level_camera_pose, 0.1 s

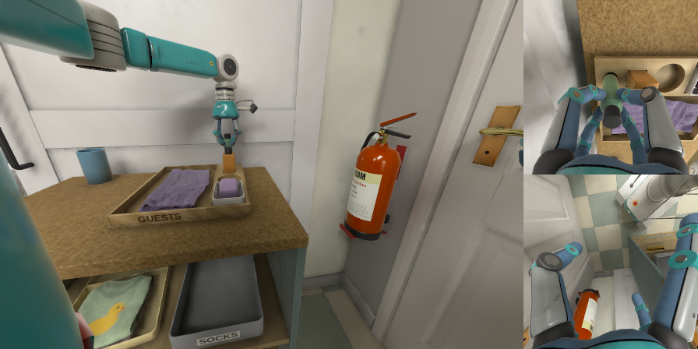R 296 39 119, 1 100 -1, -73 1 68, 98, tips 0 -56 123, 96 0 108, 0 56 123, -96 0 108. L -113 99 588, 0 100 -1, 82 0 -58, 24, tips 0 19 121, 18 0 121, 0 -18 120, -19 0 121. Base. Head 43 20. Camera 209, 0 34 94, 100 0 0
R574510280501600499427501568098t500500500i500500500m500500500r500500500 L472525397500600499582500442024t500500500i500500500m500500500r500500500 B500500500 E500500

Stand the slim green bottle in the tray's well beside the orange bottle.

R574510280501600499427501568099 L472526397498600497582500442009t500491496i486500493m500512494r514500493
